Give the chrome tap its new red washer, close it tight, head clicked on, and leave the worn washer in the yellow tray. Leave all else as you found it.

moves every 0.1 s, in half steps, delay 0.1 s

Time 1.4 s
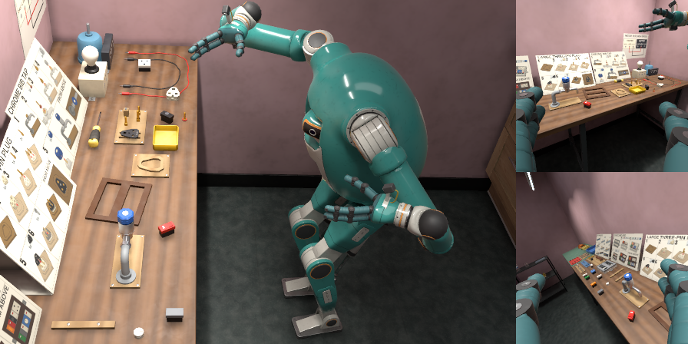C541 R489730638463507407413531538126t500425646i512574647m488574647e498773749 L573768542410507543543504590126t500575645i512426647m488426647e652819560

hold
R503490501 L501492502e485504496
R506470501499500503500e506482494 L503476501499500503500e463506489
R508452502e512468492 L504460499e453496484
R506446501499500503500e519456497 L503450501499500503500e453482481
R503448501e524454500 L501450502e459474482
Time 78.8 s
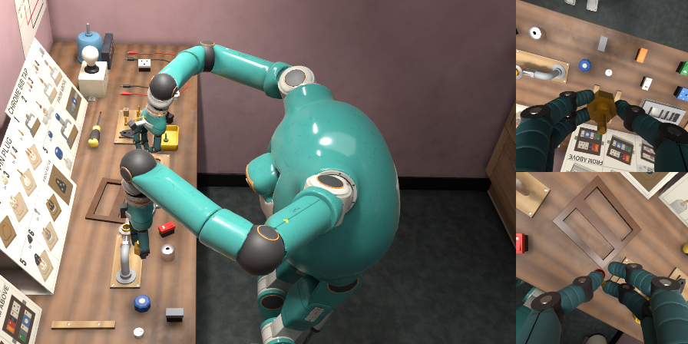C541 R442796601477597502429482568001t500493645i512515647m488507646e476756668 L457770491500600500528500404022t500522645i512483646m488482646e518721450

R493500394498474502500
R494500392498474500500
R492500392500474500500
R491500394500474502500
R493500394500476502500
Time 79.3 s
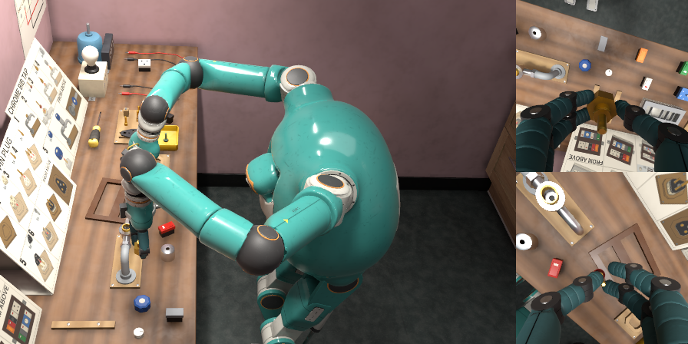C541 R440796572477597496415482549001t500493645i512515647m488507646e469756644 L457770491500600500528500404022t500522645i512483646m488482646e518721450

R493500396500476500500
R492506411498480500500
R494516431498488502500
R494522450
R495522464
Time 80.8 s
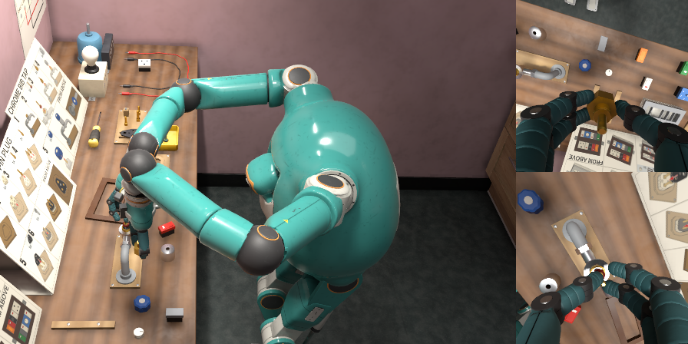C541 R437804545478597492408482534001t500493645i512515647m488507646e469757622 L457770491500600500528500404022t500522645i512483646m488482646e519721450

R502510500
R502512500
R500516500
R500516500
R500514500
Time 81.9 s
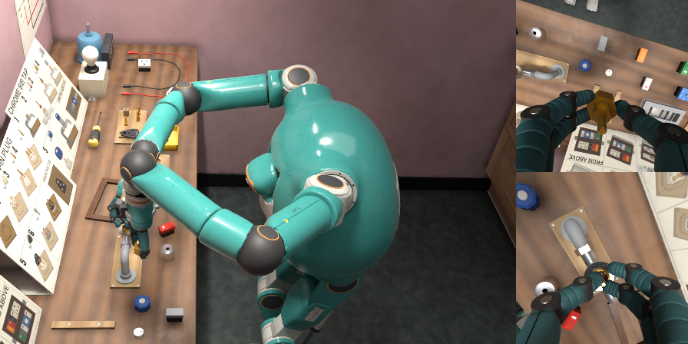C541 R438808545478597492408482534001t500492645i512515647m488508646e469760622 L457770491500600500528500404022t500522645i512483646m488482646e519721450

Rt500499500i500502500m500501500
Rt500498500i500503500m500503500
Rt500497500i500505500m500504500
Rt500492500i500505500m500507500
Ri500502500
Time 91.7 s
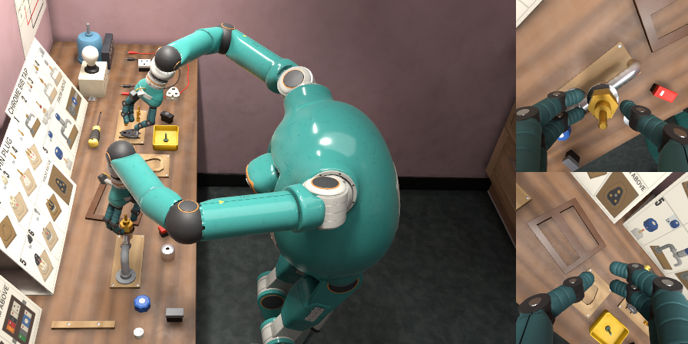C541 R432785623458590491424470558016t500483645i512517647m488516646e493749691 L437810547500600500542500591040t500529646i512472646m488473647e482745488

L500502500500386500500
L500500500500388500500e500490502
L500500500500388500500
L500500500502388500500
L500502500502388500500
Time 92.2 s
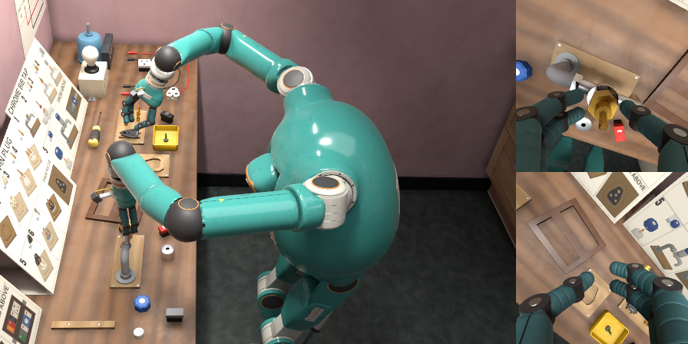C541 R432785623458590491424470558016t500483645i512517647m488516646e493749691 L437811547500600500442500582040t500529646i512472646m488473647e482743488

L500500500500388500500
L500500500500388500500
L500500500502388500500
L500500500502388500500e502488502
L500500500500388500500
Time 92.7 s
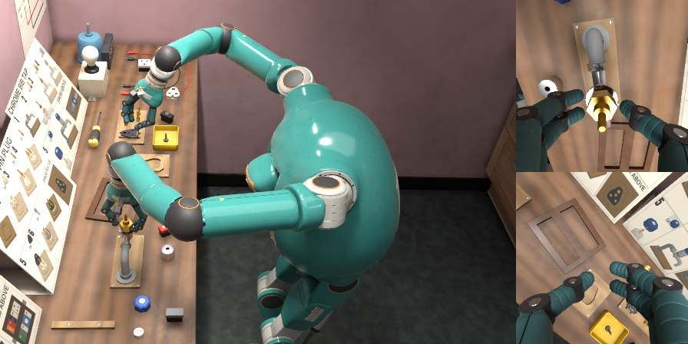C541 R432785623458590491424470558016t500483645i512517647m488516646e493749691 L437811547500600500400500490040t500529646i512472646m488473647e482742488

L500500502500388500500
L502504500502388498500
L500500500502390500500
L500500500500400500500
L500500500500416500500
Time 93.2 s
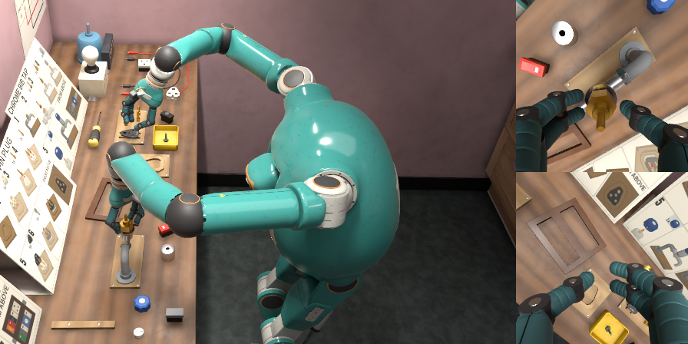C541 R432785623458590491424470558016t500483645i512517647m488516646e493749691 L437811547500600500455500411040t500529646i512472646m488473647e482740489

L500500500500450500500
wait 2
L500500500500500500500
hold
Lt500495500i500503501m500504500
Lt500488500i500511501m500512500
L500502500i500511501
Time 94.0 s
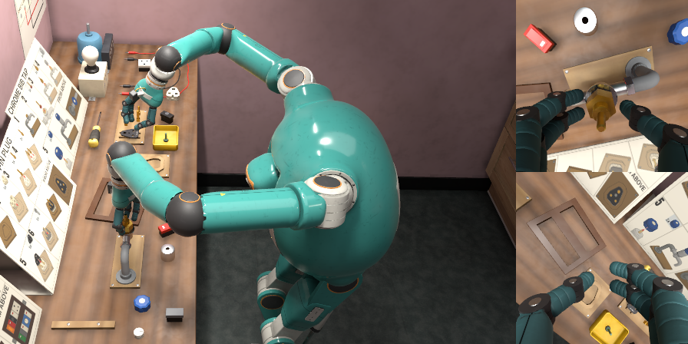C541 R432785623458590491424470558016t500483645i512517647m488516646e493749691 L437811547500600500476500403036t500527646i512473647m488474647e482740489

Lt500494500i500506500m500505500
L500504500t500497499i500503499
Lt500490496i500506497m500507497
L500504500500506500500t500483493i500511496m500513495
L500504502500534500500t500478491i500515495m500517494
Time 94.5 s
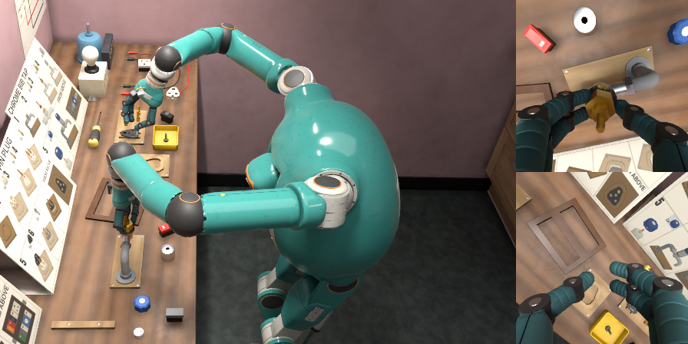C541 R432785623458590491424470558016t500483645i512517647m488516646e493749691 L437812547500600500476500403023t500521646i512481647m488480647e482740489

L500502502500568500500
L500502502500594500500
L500502502500606500500
L500502502500612500500
L500502500498614500500
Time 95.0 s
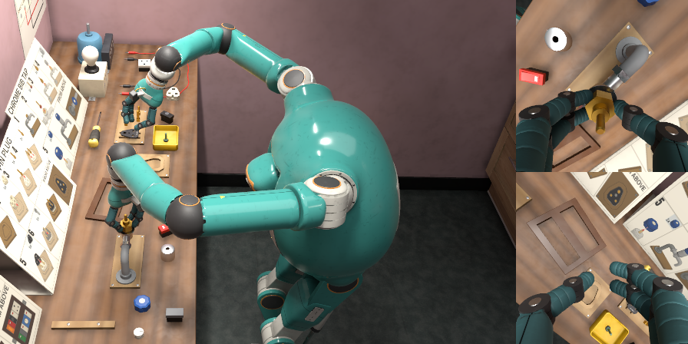C541 R432785623458590491424470558016t500483645i512517647m488516646e493749691 L437812547500600500417500445022t500520646i512482646m488481646e482742488

L502502500498612500500
L502502500498612500500e498500500
L502502500498614500500
L502502500498612500500
L502502498500612500500
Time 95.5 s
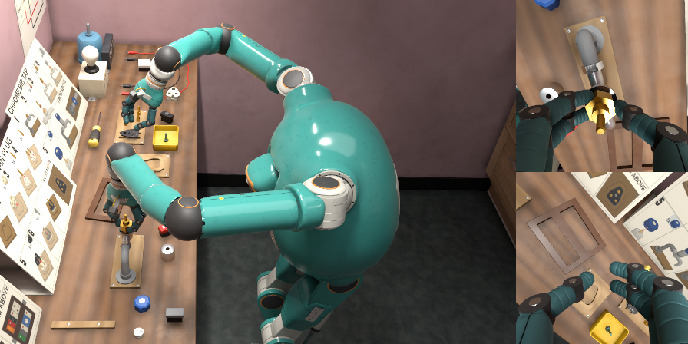C541 R432785623458590491424470558016t500483645i512517647m488516646e493749692 L437812548500600500411500545022t500520646i512482646m488481646e482743488

L502502498500612500500
L502502498498612500500
L503502496498612500500
L503502496498612500500
L501502496498612500500
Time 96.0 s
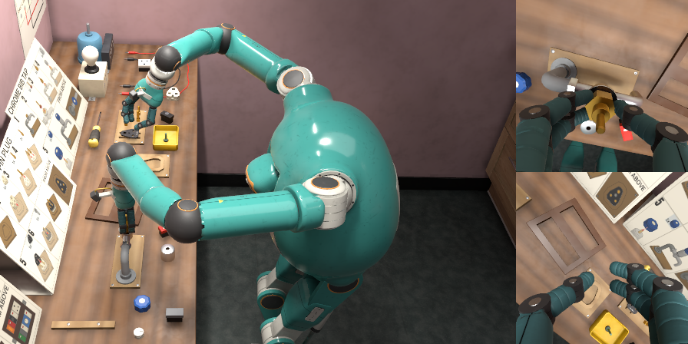C541 R432785623458590491424470558016t500483645i512517647m488516646e493749692 L437812548500600500494500600022t500520646i512482646m488481646e482745488

L501502496498612500500
L501502494498614500500
L499502494500612500500
L499502494500612500500e502498498
L499502496498612500500
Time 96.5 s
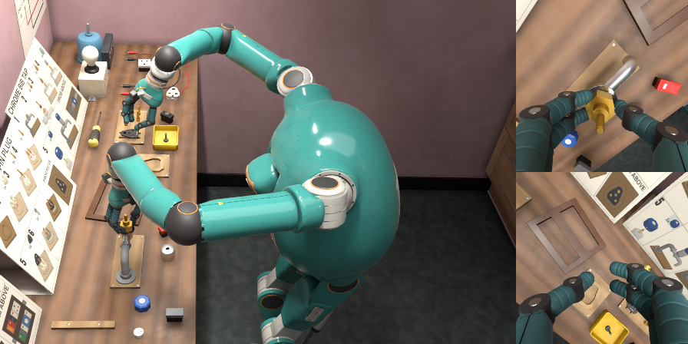C541 R432785623458590491424470558016t500483645i512517647m488516646e493749691 L438812548500600501584500554022t500520646i512482646m488481646e482746488

L499502496498610502500
L497502495500612500500
L497502495500610500500
L497502495498600502500
L496502497498584502500
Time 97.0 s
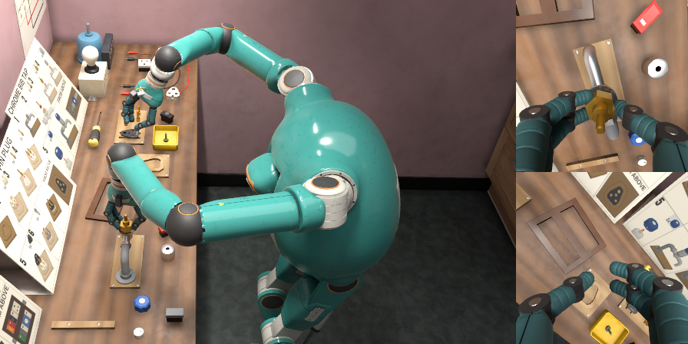C541 R432785623458590491424470558016t500483645i512517647m488516646e493749691 L438812548500600500590500457022t500520646i512482646m488481647e482747488

L496502497500550500500
hold
L496502497500502500500
hold
Lt500484494i500509497m500513496
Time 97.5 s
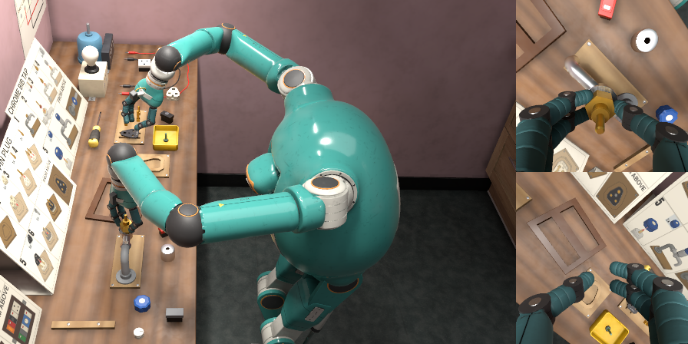C541 R432785623458590491424470558016t500483645i512517647m488516646e493749691 L438812548500600500572500431022t500521646i512482646m488480647e482747488

L496500499t500495498i500503499m500504499
Lt500501500i500499500m500499500
Lt500502500i500498500m500498500
L498498498t500503500i500497500m500496500
Lt500503500i500496500m500496500
L498496500500494500500t500506500i500492500m500494500
L498498500500464500500i500492500
L500500500500432500500t500503500i500495500
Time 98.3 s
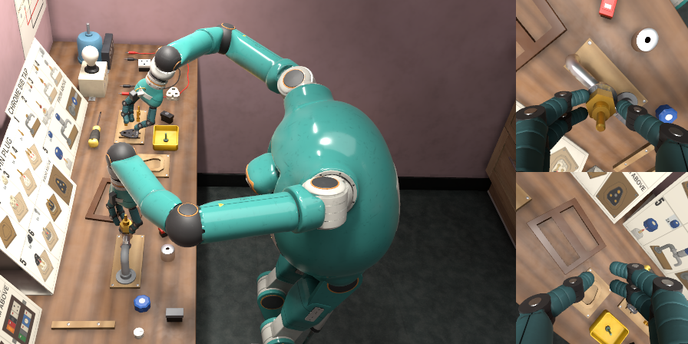C541 R432785623458590491424470558016t500483645i512517647m488516646e493749691 L437811547500600500576500435035t500527646i512475647m488475647e482747488

L500500500500408500500
L500500500502394500500
L500500500502390500500i500501500e500490498
L500500500500390500500
L500498500500388500500
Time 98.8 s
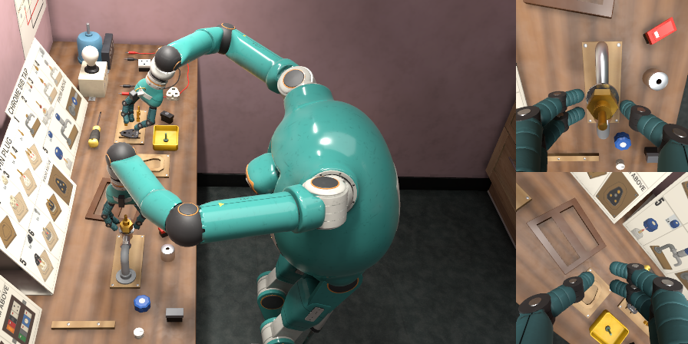C541 R432785623458590491424470558016t500483645i512517647m488516646e493749691 L437812547500600500598500520039t500529646i512472647m488473647e482745488

L502500500500386500500
L500500500502388500500
L500502502502388500500
L500502500500388500500
L500500500500388500500
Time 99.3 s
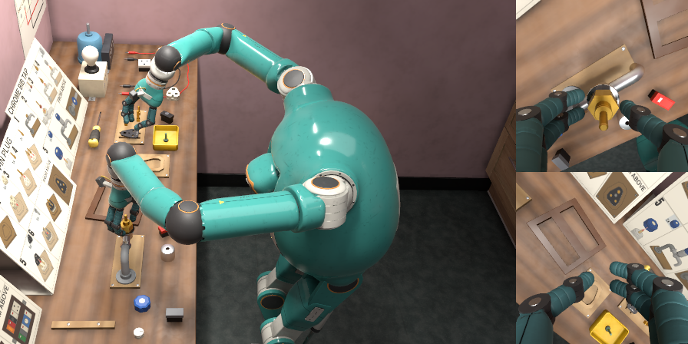C541 R432785623458590491424470558016t500483645i512517647m488516646e493749691 L437812547500600500531500595039t500529646i512473647m488473647e482745488

L500498500500388500500
L500500500502388500500
L500500500502388500500e500490500
L500500500500388500500
L500500500500388500500
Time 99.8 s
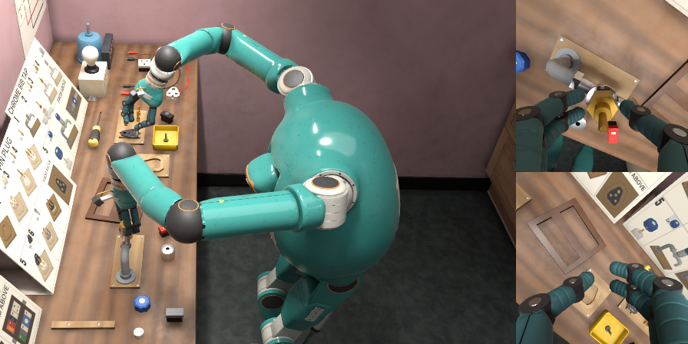C541 R432785623458590491424470558016t500483645i512517647m488516646e493749691 L437811547500600500433500575039t500529646i512473647m488473647e482743488

L500502500502388500500
L500500500502388500500
L500500500500386498500
L500500500500388498500
L500500500500388500500e502488502
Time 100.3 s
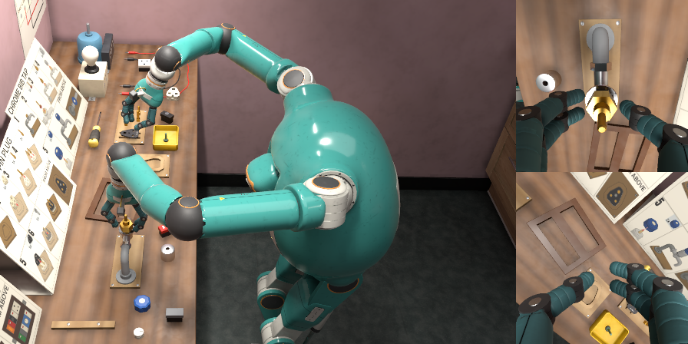C541 R432785623458590491424470558016t500483645i512517647m488516646e493749691 L437812547500600500402500480039t500529646i512473647m488473647e482742488

L500498500500388500500
L500498500502390500500
L500502500502400500500
L500500500500416500500
L500500500500448500500
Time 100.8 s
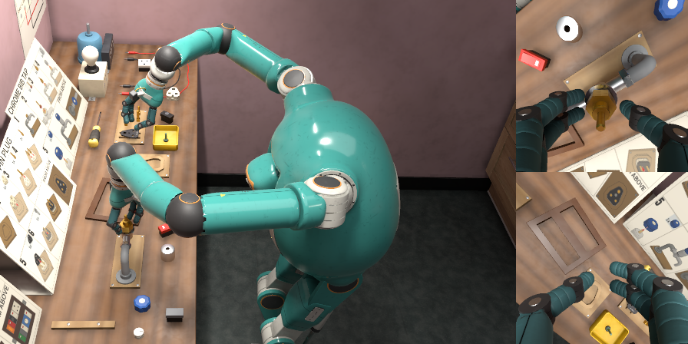C541 R432785623458590491424470558016t500483645i512517647m488516646e493749691 L437812547500600500463500407039t500529646i512473647m488473647e482740489

hold
hold
hold
Lt500491500i500509500m500509500
L500502500t500497499i500502499m500502499
Lt500490497i500507498m500507498
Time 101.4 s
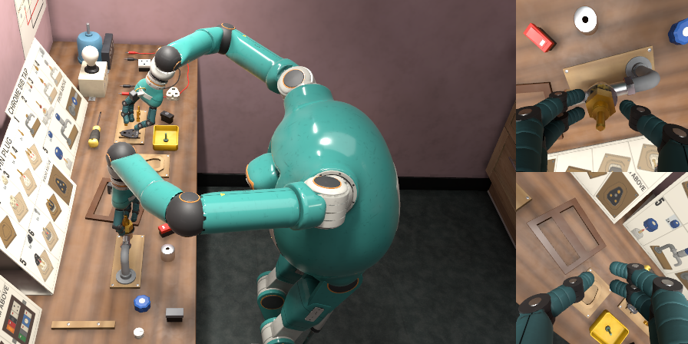C541 R432785623458590491424470558016t500483645i512517647m488516646e493749691 L437812547500600500477500403032t500525646i512476647m488476647e482740489

L500504500t500494500i500505500m500505500
Lt500496501i500503501m500504501
L500502502500506500500t500501501i500499501m500499501
L500502502500532500500t500493497i500504498m500504498
L500504500500562500500t500485493i500510496m500510496
